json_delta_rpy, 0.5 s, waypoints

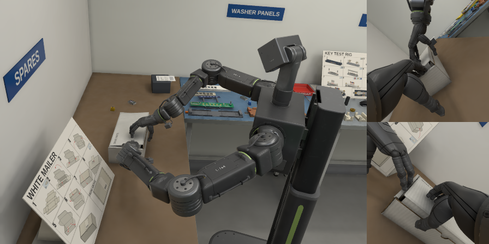R 579 22 899, 20 6 -98, 94 27 21, 61, tips 12 4 104, 17 76 105, 3 79 105, -10 76 102, -23 77 91. L 561 135 875, 14 -34 -93, -32 87 -37, 81, tips 13 10 103, 18 -90 104, 4 -90 105, -11 -90 102, -24 -88 86. Base. Camera 122 1147 1709, 21 -83 -51, -95 -29 8

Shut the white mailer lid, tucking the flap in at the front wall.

{"right": {"position": {"x": -2.4, "y": -0.3, "z": -16.6}, "rotation": {"roll": -0.9, "pitch": 2.6, "yaw": 0.1}, "grip": 0.72, "thumb": {"thumb_x": 0.1, "thumb_y": -0.9, "thumb_z": 0.0}, "index": {"index_x": 0.0, "index_y": -1.5, "index_z": 0.0}, "middle": {"middle_x": 0.9, "middle_y": -6.3, "middle_z": -0.1}, "ring": {"ring_x": 0.0, "ring_y": -0.1, "ring_z": 0.0}, "little": {"little_x": 0.0, "little_y": 0.1, "little_z": 0.2}}, "left": {"position": {"x": -0.9, "y": 0.8, "z": -8.4}, "rotation": {"roll": 1.5, "pitch": 1.1, "yaw": -0.2}, "grip": 0.90, "thumb": {"thumb_x": 0.1, "thumb_y": 0.0, "thumb_z": 0.1}, "index": {"index_x": 0.0, "index_y": 0.2, "index_z": 0.1}, "middle": {"middle_x": 0.9, "middle_y": 20.6, "middle_z": 1.2}, "ring": {"ring_x": 0.1, "ring_y": 0.0, "ring_z": 0.0}, "little": {"little_x": 0.1, "little_y": -0.2, "little_z": -0.1}}, "base": {"forward": 0.0, "left": 0.1, "turn_left": 0.0}}
